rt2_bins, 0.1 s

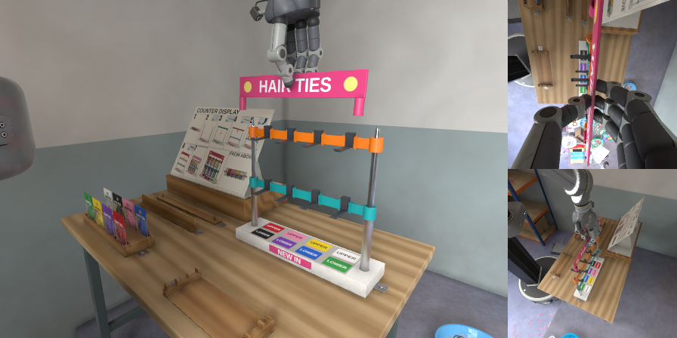R 607 -253 413, 7 -3 -100, 88 -46 8, 0, tips 0 -12 175, 30 10 177, 0 10 177, -30 9 178. Base. Camera -41 -343 375, 93 26 -25, 26 -96 -1

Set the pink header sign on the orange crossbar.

0 125 121 126 128 128 128 255 128 128 128 128 128 128 128 128 128 128 128 128 128 128 128
